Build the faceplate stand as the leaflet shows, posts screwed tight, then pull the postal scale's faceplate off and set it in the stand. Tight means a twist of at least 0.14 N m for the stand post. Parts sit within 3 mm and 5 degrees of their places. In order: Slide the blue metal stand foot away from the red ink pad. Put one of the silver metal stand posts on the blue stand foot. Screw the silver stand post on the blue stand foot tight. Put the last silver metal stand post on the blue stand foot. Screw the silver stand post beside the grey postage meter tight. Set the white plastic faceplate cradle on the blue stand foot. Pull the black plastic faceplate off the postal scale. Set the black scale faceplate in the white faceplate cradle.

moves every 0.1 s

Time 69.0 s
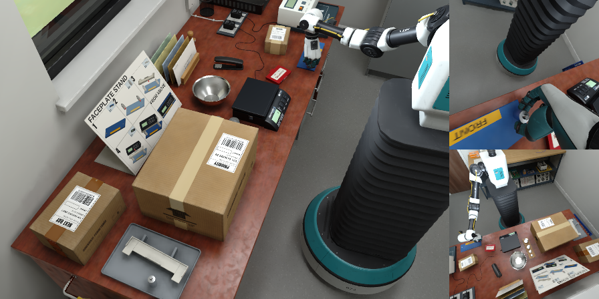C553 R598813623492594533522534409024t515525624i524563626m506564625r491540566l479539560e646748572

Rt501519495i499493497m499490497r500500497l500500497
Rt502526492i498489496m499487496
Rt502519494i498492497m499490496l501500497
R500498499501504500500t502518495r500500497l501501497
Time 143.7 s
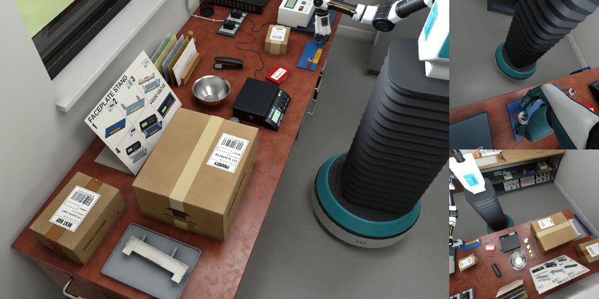C553 R616813668489594532530533411031t515523625i524568625m506568625r490540566l479539560e672755626

Ri500495500m500495500
Ri500495500m500495500
Ri500494500m500495500
Ri500494500m500495500
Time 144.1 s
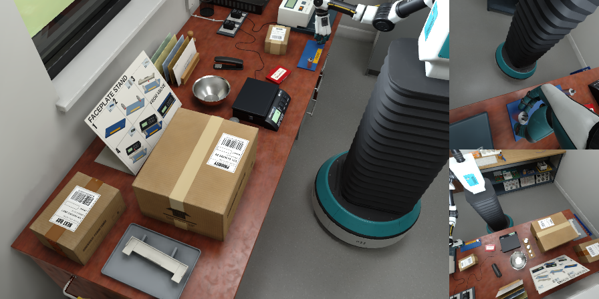C553 R616813668489594532530533411027t515521624i524563626m506563625r490540566l479539560e672755626

Ri500494500m500495500
Ri500499500m500495500
Rt500507499i499496499m500498499
Rt501517496i498492497m500494496r500501498l500500498
Rt502526493i498487495m499489494r500500497
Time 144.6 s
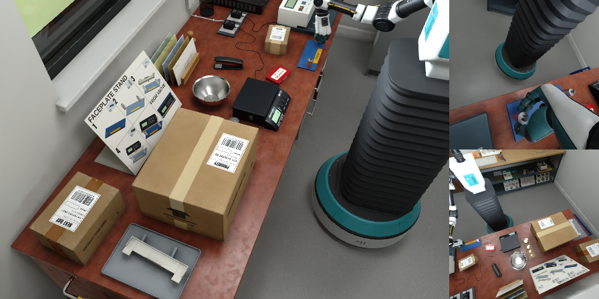C553 R616813668489594531530533411021t515523624i524559626m506560625r490540565l479539559e672755626

Rt502520495i498490496m499490495l501500497
R500497500500506500500r500500497
R498497500501518500500r500500497l501501497
R497496501501533500500t503521494i498489496m500489494
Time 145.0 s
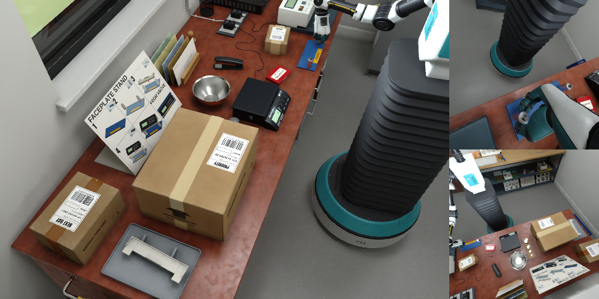C553 R615813668495594533516533407020t515524624i524559625m506560625r490540561l479539556e672755626

R496497501501548500500t503524493i498487495m500487494r500500497l500500498
R495497501501558500500t503526492i498486495m500485493l500500498
R496497502501562500500r500501497l500500498
R497497503501561500500l500501498
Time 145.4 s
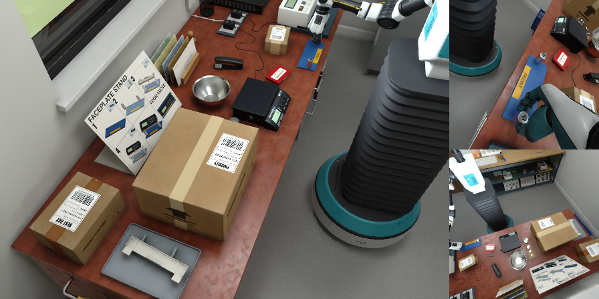C553 R614813668517594528454533417020t514525624i525558626m507561626r490540559l479540553e677755629

R498497503501559499500m498484492l500501498
R499497503502559499500
R500497503502559499500t505525492r499501499l500501499
R501497504502559499500
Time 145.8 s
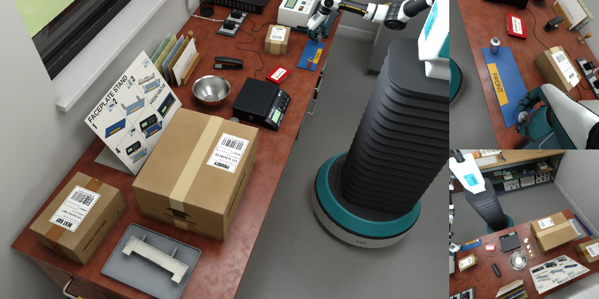C553 R614813669533594507409534477019t514525624i525558625m505561626r490541557l479541552e685756629

R502497504501559499500
R502497503501559499500t504526492r500501499
R502497503501558499500
R503497502501558498500
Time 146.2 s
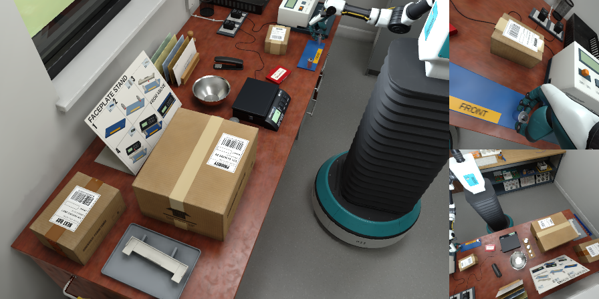C553 R614813670528594480421534550019t514525624i525558625m505560625r490542556l478541551e690759626

R504497501500559498500
R504497500500561498500
R504497499500562499500
R504497498500562499500
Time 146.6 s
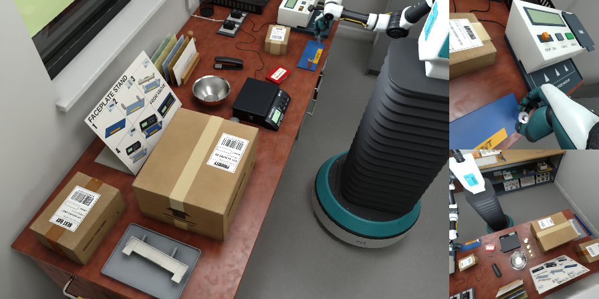C553 R615813670505594466484534592019t514525624i525558625m505560625r490542556l478541551e687762622

R504497497499562499500
R503497496499561499500
R502497495499561499500
R501497495499561500500
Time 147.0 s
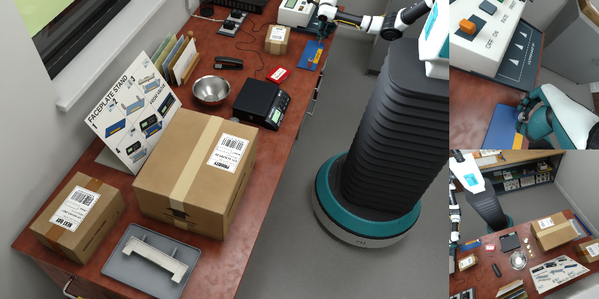C553 R616813670479594474559534573019t514525624i525558625m504560625r490542556l478541551e680762618

R500497494498562500500
R499497494499559501500t506525492r500501499
R499497494499548501500i496486494
R499497496499535501500
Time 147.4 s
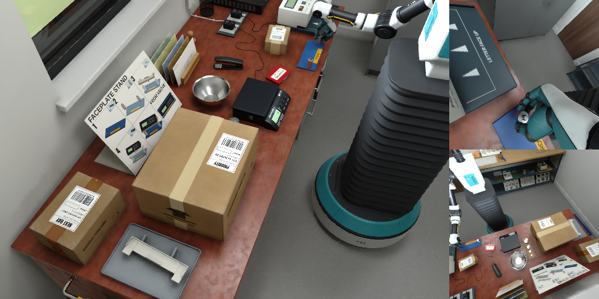C553 R617813669466594499594534504019t515525624i525558625m504559625r490543556l478541551e673760619

R499497497499519501500
hold
hold
R499497499499499501500t503524492i497486494m501486493
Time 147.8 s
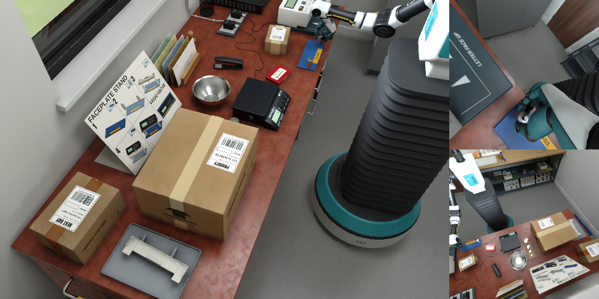C553 R616813669467594502594533493019t515525624i524559625m504559625r490543556l478541551e671759620

Rt502512497i498493498m501493497
Rt500499500i500501500m500501500
Rt500497500i500502500m499502500
Rt500496500i500504500m499504500
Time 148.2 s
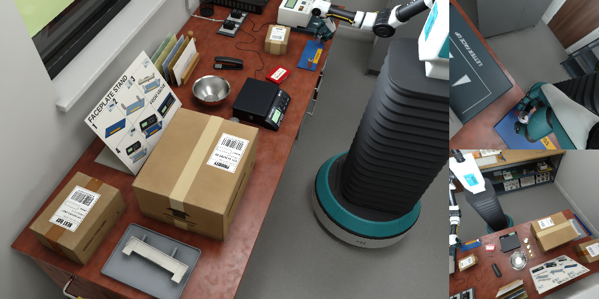C553 R616813669466594501594534494023t515523624i525562626m504562626r490543556l478541551e671759620

Rt500491500i501513500m500513500r500498502l500499502
Rt500495500i500514499m501513499r500499504l501497503
Rt500499500i499511499m502509499r500497505l500498505
Ri499503500m502502500r500499506
